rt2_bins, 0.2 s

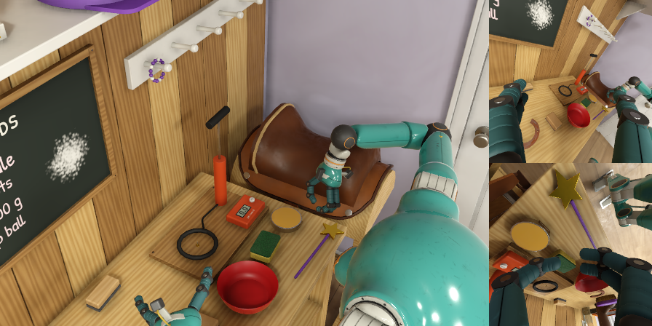R 358 -278 133, 13 32 -94, -86 51 6, 25, tips 0 -21 129, 12 20 131, -12 20 131. L 412 340 387, 62 -75 -21, -66 -65 38, 126, tips 0 75 145, 12 -74 147, -12 -74 147. Camera -69 897 1290, 39 -68 -63, -87 -50 0

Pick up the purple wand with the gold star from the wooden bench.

0 119 130 111 112 132 152 205 128 128 128 128 128 128 128 128 128 128 128 128 128 128 128 0 128 128 128 128 128 128 128 128 128
